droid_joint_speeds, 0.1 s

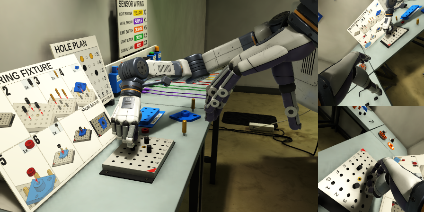R joints 60 23 -60 80 80 -67 -34, 589 -14 35, 0 3 -100, 21 98 3, 14, tips 17 27 106, 17 67 107, 7 44 74, -10 40 65, -22 39 59. L joints 45 102 -26 128 107 -63 4, 398 338 252, 0 0 -100, -87 50 0, 96, tips 15 12 123, 21 -106 124, 4 -106 125, -13 -107 122, -28 -104 102. Torso joints 681. Base. Camera 574 743 415, -7 -94 -33, -100 8 -1

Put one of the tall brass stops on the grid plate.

[-0.05, 0.58, -0.12, 0.86, 0.05, 0.01, 0.40, 0.86, 0.000, 0.000, 0.000, 0.000, 0.000, 0.000, 0.000, 0.000, 0.000, 0.000, 0.000, 0.000, 0.000, 0.000, 0.000, 0.00, -0.01, 0.02, -0.01, 0.00, -0.03, 0.01, 0.00, 0.000, 0.000, 0.000, 0.000, 0.000, 0.000, 0.000, 0.000, 0.000, 0.000, 0.000, 0.000, 0.000, 0.000, 0.000, -0.006, 0.000, 0.000, 0.00]
